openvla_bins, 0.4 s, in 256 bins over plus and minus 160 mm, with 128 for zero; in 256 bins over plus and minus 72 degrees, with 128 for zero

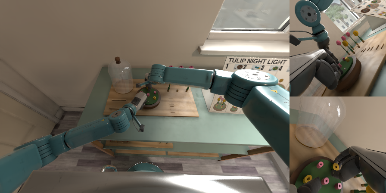R 24 -53 645, 0 60 80, -14 -79 59, 17, tips 14 31 124, 24 64 125, 6 62 124. L 2 25 597, 25 11 96, -37 93 -1, 0, tips 21 -44 80, 18 -43 122, 6 -43 74. Base. Camera 549, 0 -59 -80

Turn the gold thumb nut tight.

128 128 128 129 171 186 8 128 130 128 127 128 128 128 128 128 128 128 128 128 128 128 0 128 128 128 128 128 128 128 128 128 128 128 128
